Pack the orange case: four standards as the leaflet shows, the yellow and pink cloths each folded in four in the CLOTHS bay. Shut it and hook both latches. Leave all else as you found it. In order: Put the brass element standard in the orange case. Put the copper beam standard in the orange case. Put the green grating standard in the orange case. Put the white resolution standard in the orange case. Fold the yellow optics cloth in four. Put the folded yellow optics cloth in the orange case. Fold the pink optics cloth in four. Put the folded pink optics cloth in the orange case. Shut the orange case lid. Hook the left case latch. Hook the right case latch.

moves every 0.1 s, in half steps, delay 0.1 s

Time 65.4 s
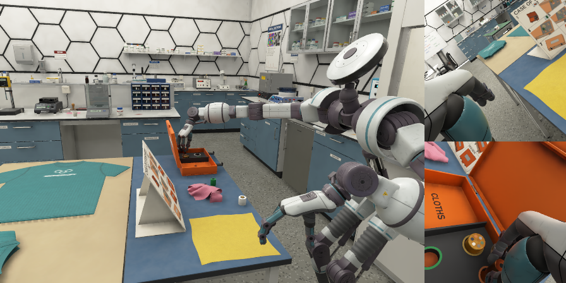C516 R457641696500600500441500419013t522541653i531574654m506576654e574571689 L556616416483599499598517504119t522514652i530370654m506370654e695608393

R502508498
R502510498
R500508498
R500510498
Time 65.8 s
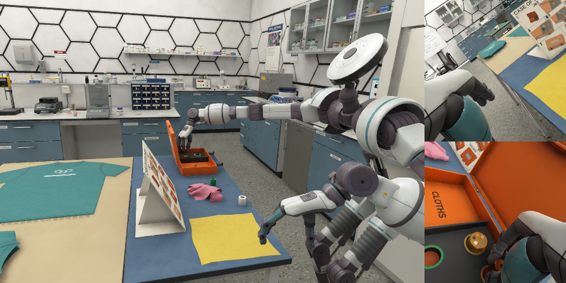C516 R457643695500600500441500419013t523541653i531574654m506576654e575572689 L556616416483599499598517504119t522514652i530370654m506370654e695608393

R500510498
R502510500
R502510500
R500510500
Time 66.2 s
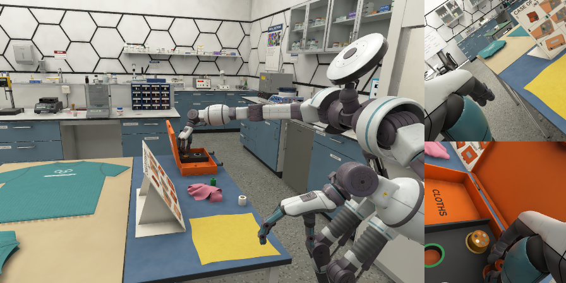C516 R457646695500600500441500419013t523541653i531574654m506576654e574573689 L556616416483599499598517504119t522514652i530370654m506370654e695608393

R500510500
R500508500
R500508500
R500506500
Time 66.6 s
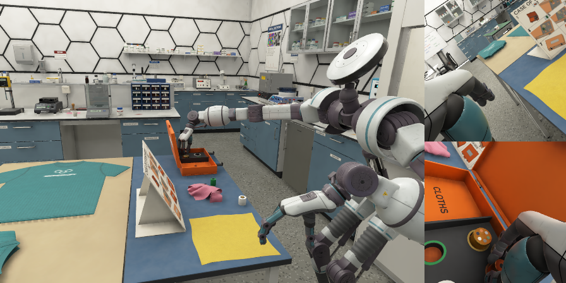C516 R457648695500600500441500419013t523541653i531574654m506576654e574574688 L556616416483599499598517504119t522514652i530370654m506370654e695608393

R500506500t502525491
hold
hold
R498500500
hold
